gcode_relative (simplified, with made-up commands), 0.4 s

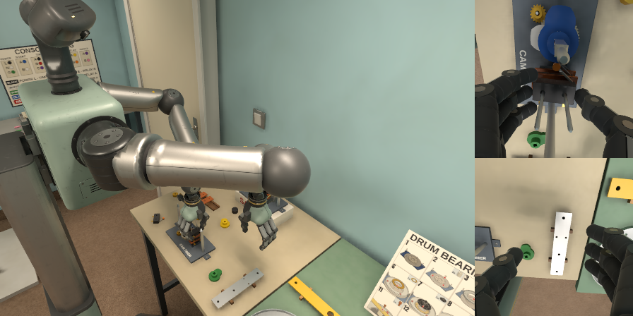R 438 -290 189, 0 0 -100, 17 -99 0, 73, tips 0 -46 145, 23 45 147, 0 44 147, -23 45 146. L 337 -50 83, -1 3 -100, 100 1 -1, 48, tips 0 33 145, 23 -27 146, 0 -33 147, -23 -27 147. Base. Camera -56 -811 939, 53 66 -53, 78 -62 0

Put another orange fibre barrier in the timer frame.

T1 G91 G1 X0.0 Y0.0 Z0.0 A0.0 B0.0 C0.0 S73.3
T2 G91 G1 X0.5 Y-0.1 Z12.5 A0.0 B0.0 C0.0 S60.4
T2 M100 (thumb) 0.0 6.7 0.2
T2 M100 (index) 0.0 -8.5 0.0
T2 M100 (middle) 0.0 -4.0 0.5
T2 M100 (ring) 0.0 -8.5 0.0
